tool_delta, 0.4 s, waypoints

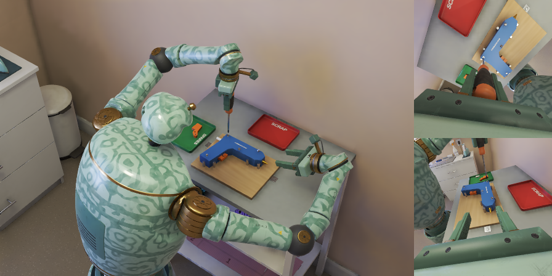R 262 1391 1313, -73 40 55, 60 1 80, 56. L 71 1302 1496, 0 100 -1, -28 -1 -96, 31. Base. Camera 1514, 0 70 71, 100 0 0

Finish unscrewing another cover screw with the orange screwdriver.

R500500500500500500501 L507504491500500604469 B500500500
